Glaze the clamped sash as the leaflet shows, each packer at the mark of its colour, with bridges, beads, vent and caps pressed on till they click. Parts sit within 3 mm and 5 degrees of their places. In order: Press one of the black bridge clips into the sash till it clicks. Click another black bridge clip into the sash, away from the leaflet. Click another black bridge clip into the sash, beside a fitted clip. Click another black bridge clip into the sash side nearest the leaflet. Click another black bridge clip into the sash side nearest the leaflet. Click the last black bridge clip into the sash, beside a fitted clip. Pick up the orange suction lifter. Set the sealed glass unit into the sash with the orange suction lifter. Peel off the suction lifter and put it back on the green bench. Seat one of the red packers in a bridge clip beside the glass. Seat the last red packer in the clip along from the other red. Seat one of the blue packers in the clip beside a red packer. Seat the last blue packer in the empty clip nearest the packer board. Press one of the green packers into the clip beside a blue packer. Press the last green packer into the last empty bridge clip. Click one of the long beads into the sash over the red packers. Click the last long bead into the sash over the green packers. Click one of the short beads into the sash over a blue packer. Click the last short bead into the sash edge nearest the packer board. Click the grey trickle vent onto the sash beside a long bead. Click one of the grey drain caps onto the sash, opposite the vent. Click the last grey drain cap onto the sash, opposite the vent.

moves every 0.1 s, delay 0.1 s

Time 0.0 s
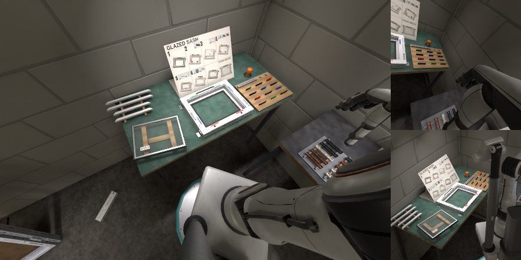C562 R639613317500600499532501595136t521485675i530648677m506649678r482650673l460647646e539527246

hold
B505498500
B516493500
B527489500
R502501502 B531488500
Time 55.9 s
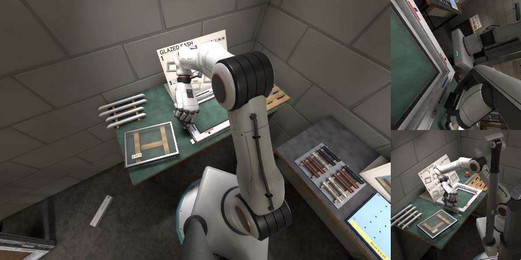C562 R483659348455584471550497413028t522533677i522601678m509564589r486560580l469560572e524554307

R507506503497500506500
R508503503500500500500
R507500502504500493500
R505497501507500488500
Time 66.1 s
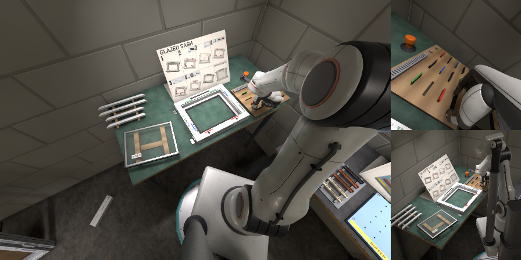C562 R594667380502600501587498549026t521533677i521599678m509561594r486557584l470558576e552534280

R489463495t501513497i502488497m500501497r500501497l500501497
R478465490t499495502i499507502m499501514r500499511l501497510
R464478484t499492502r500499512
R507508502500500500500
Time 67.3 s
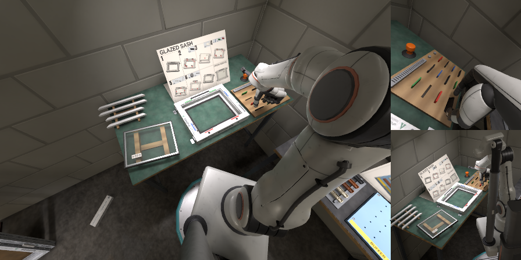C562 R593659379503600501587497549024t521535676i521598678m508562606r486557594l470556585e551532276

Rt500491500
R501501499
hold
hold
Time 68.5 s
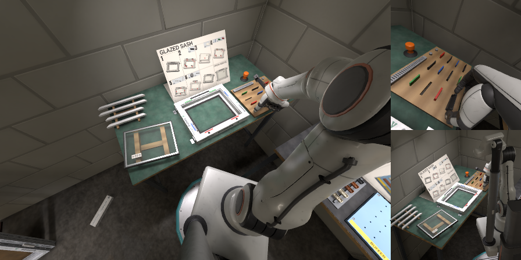C562 R595666377484598512585507553035t522528676i521607678m508562606r486557594l470555585e555532275

hold
Rt500502500i500498500
Rt500505500i500492500
Ri500490500
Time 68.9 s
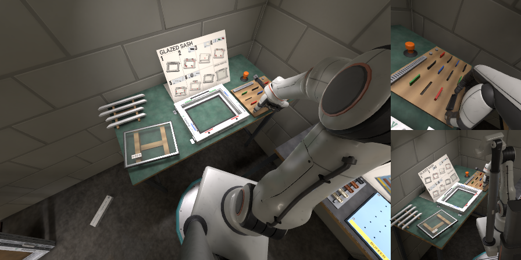C562 R595667377484598512585507553033t522529676i521605678m509562606r486557594l469556585e555532275

Rt500504500i500495500
Rt500501500i500499500r500500499
Rt500506499i501495499m500500498r500500497l501500498
Rt501510498i501490498m500499495r500500496l501501496
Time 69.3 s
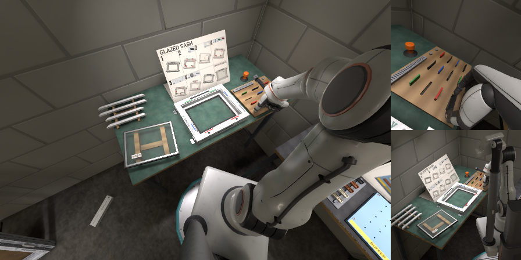C562 R595667377485598512585507553029t521531676i522601678m509562605r486557593l470556584e555532275

Rt501512498i501488498r500500496
Rt501512498i501488498m500500495r500500496l501501496
Ri501488498m500500495r500500496l501501497
Rr500500496l501501497
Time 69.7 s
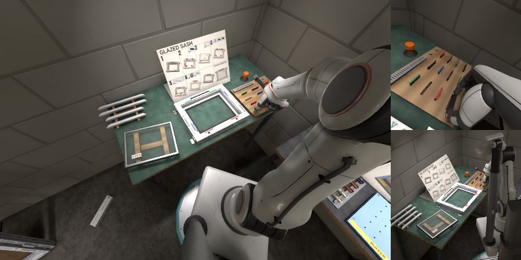C562 R595667377485598512585507553027t522532676i522600678m509562598r486557588l470557579e555532275

Rt501512498m500500496r500501496l500501497
Rm500500496r500501496l500500497
Rm500500496r500501496l500500497
Rm500500496r500501496l500501497
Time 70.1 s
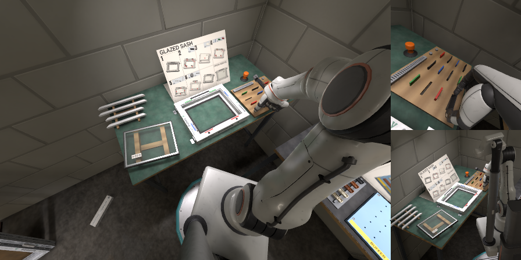C562 R595667377485598512585507553027t522532676i521600678m509561593r486558583l470558575e555532275

hold
Rm500502498r499502498l500501498
hold
R501497499m500502498r499502499
R502493498
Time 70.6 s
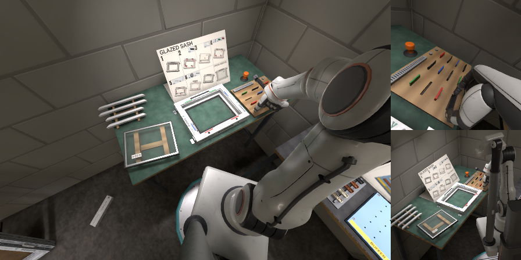C562 R595667377485598512585507553028t522532676i521600678m509563590r486560580l469559573e555532275

R503484496
R501476495
R489470493499500499500
R475469491498500498500
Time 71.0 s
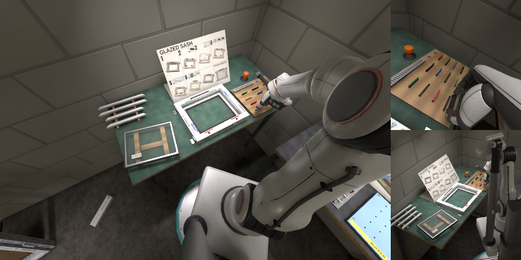C562 R596659376485598512585507552028t522532676i521600678m509564589r486560580l469559572e552530267

R460479488497501496500
R450493485496501495500
R444500484496501494500
R443501484496501494500
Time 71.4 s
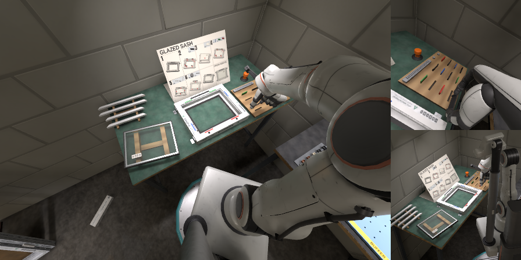C562 R578651370492599508586502551028t522532676i521600678m509564589r486560580l469559572e546528258

R447503484495501495500
R450507485495501496500
R463513489496500498500
R478518494497500499500
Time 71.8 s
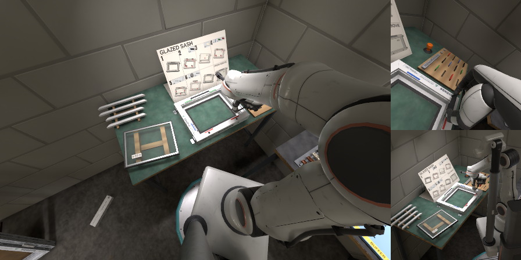C562 R556653364502600504587496549028t522532676i521600678m509564589r486560580l469559572e543528259

R490513497
hold
hold
hold
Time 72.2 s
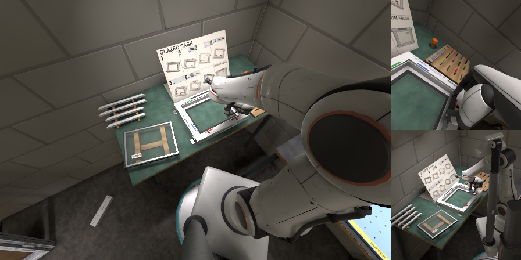C562 R552657363503600502587496549028t522532676i521600678m509564589r486560580l469559572e542528262

R500511501494499498500
R500521503489498495500
R500523503491499495500
R500517500t500509498i501491498
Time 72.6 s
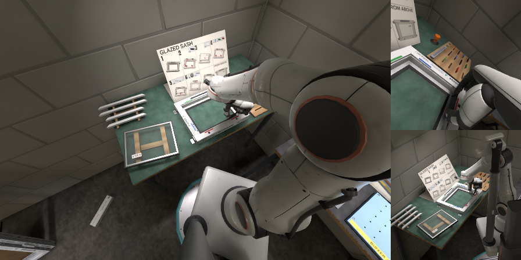C562 R552663363507599491586498551028t522532676i521600678m509564589r486560580l469559572e539531273

R500509499t500503500i500497500
Rt500499500i500501500
R501499499t500499500i500501500
R501499498500500500500t500498500i500502500
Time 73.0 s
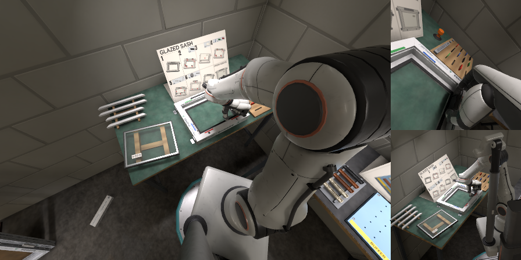C562 R552667363509599490586498550031t521530676i521601678m509564589r486560580l469559572e539532275

Rt500498500i500502500
Rt500497500i500504500
Rt500498500m500499503r500499502l500499502
Rm500499508r500496504l500500504
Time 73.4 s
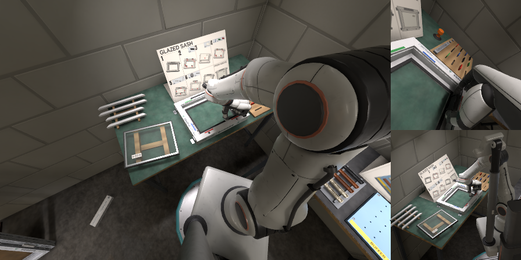C562 R552667363509599490586498550034t521528676i521604678m509564589r486560580l469559572e539532275

Ri500502500l500500504
R501499501501500501500i500502500m500499505r500499503l500499502
R497498506507500504500i500503500l501499501
R491498509511502506500r500501502l501499501
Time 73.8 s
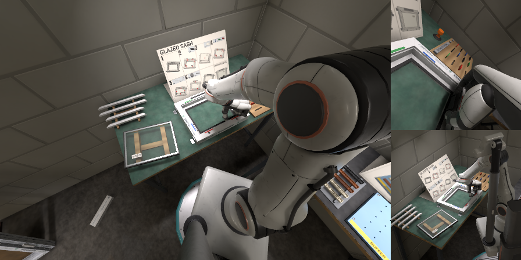C562 R552666364508599492586497550034t521527676i521604678m509562597r486557584l468558577e539531273

R478498499508508506500r500501502l501499501
R469499489502512504500i501500500m500500503r500500503l500500502
R479499488500508502500i500499500m500500505r500501505l500500502
R495500492499503501500m500500506r500500506l500500502
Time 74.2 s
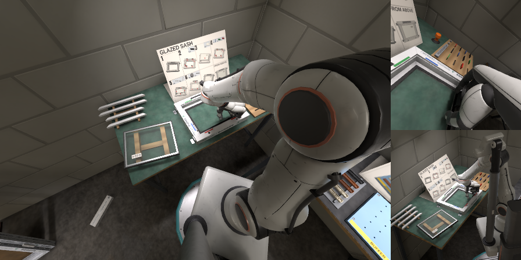C562 R542666363501600501592499539036t521527676i522607678m509562599r486558587l469557578e537531272

R504500492m500500505r500500503l500500502
R506500490r500500503l500500502
R506500490m500500502r500499502l500500502
R505501492l501500502
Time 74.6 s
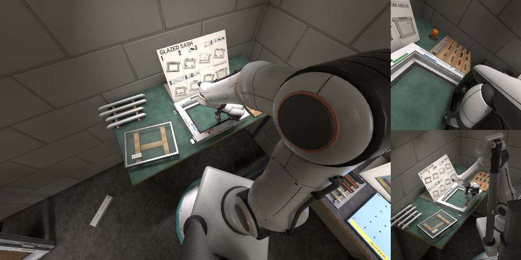C562 R543666360500600501592500538035t521527676i521607678m509562604r486558592l469557581e538530270

R503502494
R502503496l501499501
R502503496l500499501
Rl500499501
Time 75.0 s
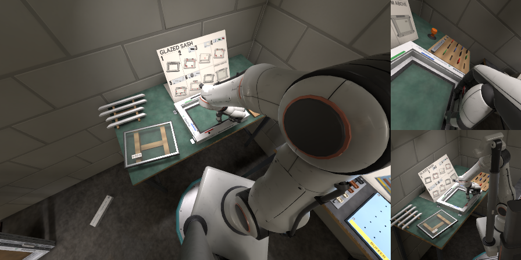C562 R543667358500600501592499539035t521527676i522606678m509562605r486557594l469557583e538530269

R502502497i499500500
Rl501499501
R501500498i498500500
R498493503
R496484510
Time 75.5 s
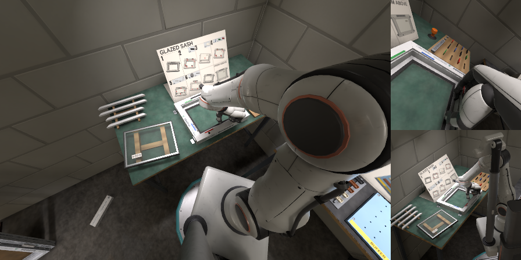C562 R543667358500600501592499539035t521527676i522606678m509562605r486557594l470556584e538530269

R501471514i499500500
R511464516500499500500t500499500i500501500
R525473525500498500500
R535487535500498500500i501501500
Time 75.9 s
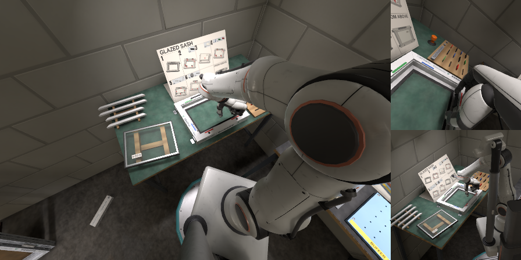C562 R546654366500600501592499540036t521527676i521607678m509562605r486557594l470555584e541529267

R540496541500498499500t500499500
R541498542501498499500
R540499541502498499500
R541499542502498498500
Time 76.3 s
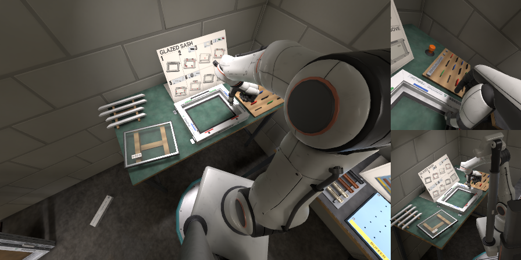C562 R563652383500600499591500542037t521526676i522607678m509562605r486557594l470555584e543533279

R541499542502497498500
R541499543502497499500
R541499542502498499500
R540500541502498498500
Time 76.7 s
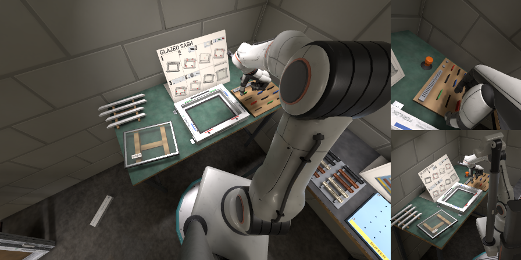C562 R581652402500600499589500546037t521526676i522607678m509562605r486557594l470555584e549539292

R537504539503498498500
R532509534503498499500
R522516522
R511520510502499499500
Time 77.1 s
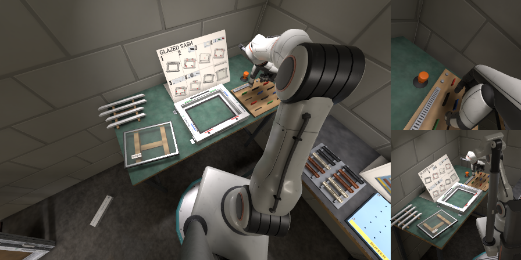C562 R596655418501600500587499549037t521526676i522607678m509562605r486557594l470555584e554548304

R503514503
R500504500
R499500499501500499500
hold
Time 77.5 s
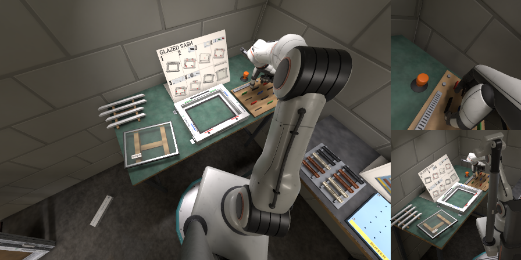C562 R597660419502600501587498549037t521526676i522607678m509562605r486557594l470555584e555549306

R500502499t500501500i500499500
R501510498
R501518498
R501517499
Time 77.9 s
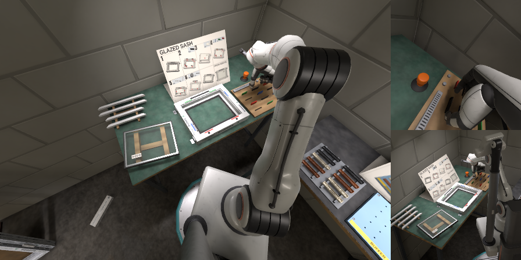C562 R597664419502600501587497549036t521527676i522607678m509562605r486557594l470555584e555551307

R500509500
R500503499
hold
hold
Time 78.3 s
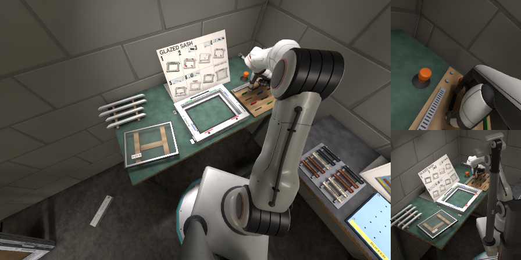C562 R597668419502600502587497549036t521527676i522607678m509562605r486557594l470555584e555552308

Rt500503500i500497500
Rt500508500i500492500
Rt500502500i500498500
Rt500506499i500494499m500500498r500501498l500500499
Rt501509498i501490498m500499495r500500496l501500496
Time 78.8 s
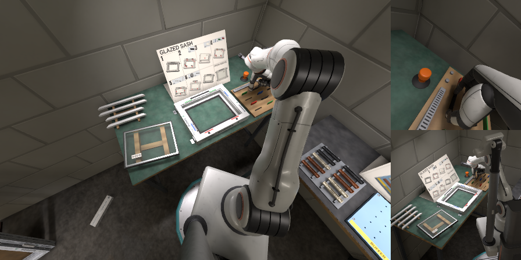C562 R597668419502600502587497549030t521531677i522603678m509562605r486557594l470555584e555552308

Rt501513498i501488498r500500496l501501496
Rm500500495r500500496l501501496
Ri501489498m500500495r500500496l501501496
Ri501488498r500500496
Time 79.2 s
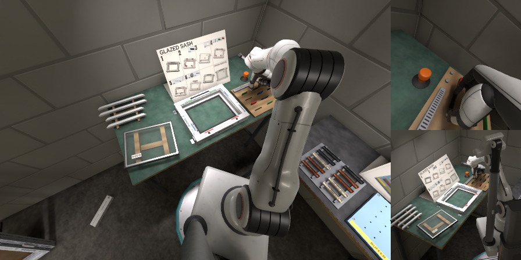C562 R597668419502600502587497549026t522533676i522601678m509561599r486557589l470556579e555552308

Rm500500496r500501496l500501497
Rm500500496r500501496l500501497
hold
Rm500501496r499501496l500501497
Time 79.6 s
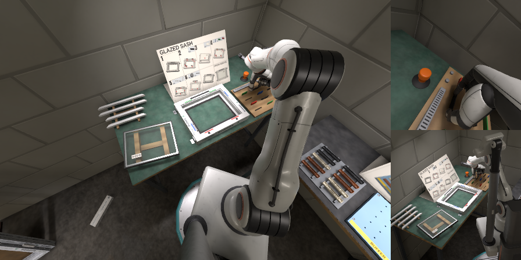C562 R597668419502600502587497549026t522533676i522601678m509561594r486558584l470558575e555552308

R500497499
R500484499
R499470497t500511498m500502498r500502499l500501499
R491463489
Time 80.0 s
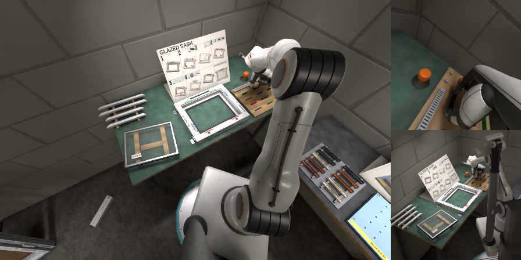C562 R597663419502600502587497549027t522533676i522601678m509562590r486558581l469559573e555549305

R481466480
R469479470r499502499
R461491462
R457499458
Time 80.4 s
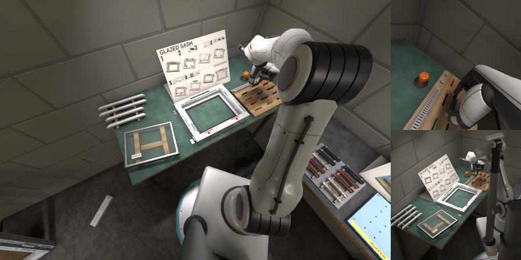C562 R587651410503600503587496549028t521533676i522601678m509564589r486561580l469560572e549540292

R457501458
R456501457
R457501458
R457501458
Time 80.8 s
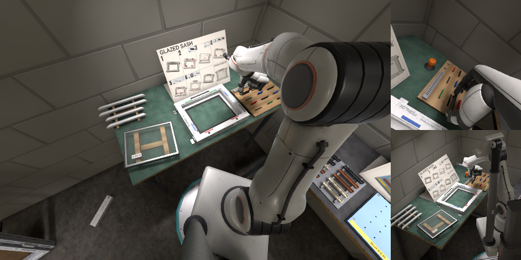C562 R568651392503600503587496549028t521533676i522601678m509564589r485561579l469560572e543533279

R457501457
R456501457
R457502458
R457502458
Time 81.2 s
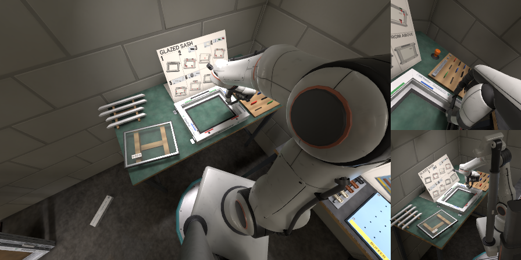C562 R549651374504600504587495549028t521533676i522601678m509564589r485561579l469560572e541529266

R457501457
R457501458
R457502458498500502500
R459505460
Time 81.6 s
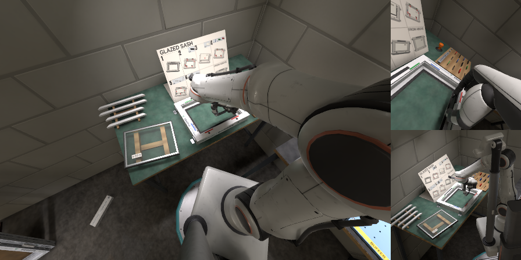C562 R530651356504600504587495549028t521533676i522601678m509564589r485561579l469560572e540528257

R464508464
R474514474
R485518484
R494513493
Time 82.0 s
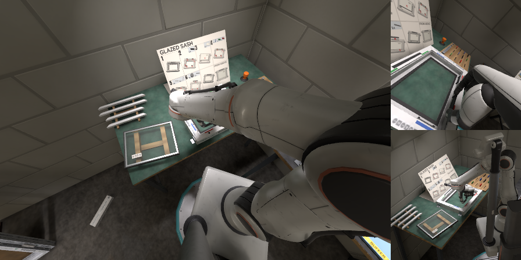C562 R516656343504600504587495549028t521533676i522601678m509564589r485561579l469560572e538528258

hold
hold
hold
R500509500500498499500
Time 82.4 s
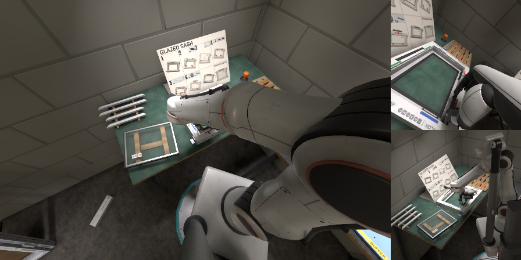C562 R515658342503600502587497549028t521533676i522601678m509564589r485561579l469560572e537528258

R499518501501496498500
R500519501
R501514500t500508499i501492499
R501507500t500503500i500497500
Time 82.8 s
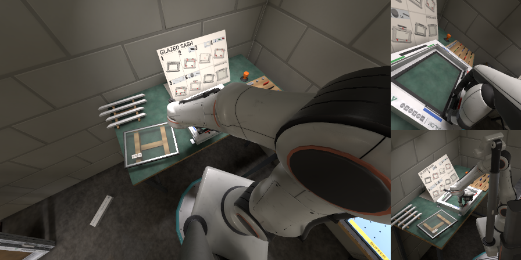C562 R515665343505600503585495552028t521533676i522601678m509564589r485561579l469560572e533529263

Rt500499500i500501500
R501500499t500499500i500501500
Rt500498500i500502500
Rt500498500i500502500
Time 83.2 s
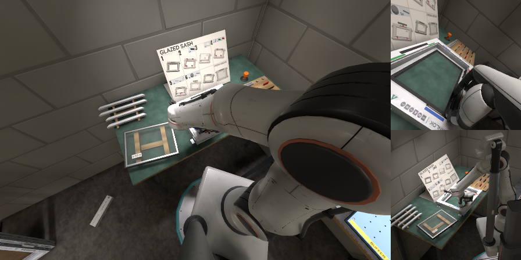C562 R515666343504600503585495552030t521531676i521603678m509564589r485561579l469560572e533529263

Rt500497500i500503500
Rt500497500
Rt500496500i500501500
hold
R500499501t500496500
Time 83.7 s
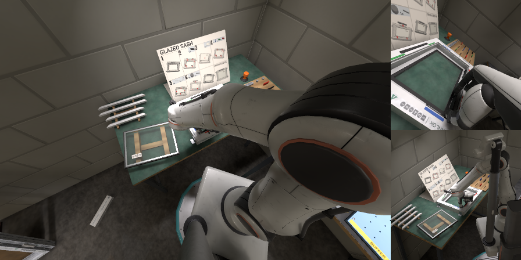C562 R515666343504600503585495552033t521530676i521606678m509564589r485561579l469560572e533529263

R496499507499502501500t500495500
R496500514499503502500
R511501522499496503500
R526501525499489503500
